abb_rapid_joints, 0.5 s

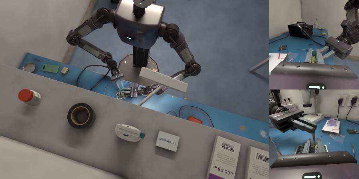R joints 47 50 -116 114 44 -18 46, 419 -23 97, 72 62 -32, 65 -76 0, 20. L joints 30 51 -66 101 -19 24 38, 439 0 136, 18 -96 -22, -98 -18 0, 13. Torso joints 747. Base. Camera 781 200 1459, -27 -8 -96, -30 95 0
T_ROB_R: MoveAbsJ [46.9,50.0,-115.9,114.2,43.5,-18.2,46.0], vmax, fine, tool0;
T_ROB_R: g_MoveTo 20.1;
T_ROB_L: MoveAbsJ [30.4,51.1,-66.0,101.4,-18.6,24.1,37.9], vmax, fine, tool0;
T_ROB_L: g_MoveTo 12.8;
Set_torso [747.0];
Set_base [0.0,0.0,0.0];

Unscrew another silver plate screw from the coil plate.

T_ROB_R: MoveAbsJ [46.9,50.3,-116.0,114.6,43.6,-18.0,45.8], vmax, fine, tool0;
T_ROB_L: MoveAbsJ [30.6,51.1,-66.0,102.0,-19.0,23.1,38.3], vmax, fine, tool0;
T_ROB_L: g_MoveTo 0.0;
Set_base [-0.1,-0.2,0.0];
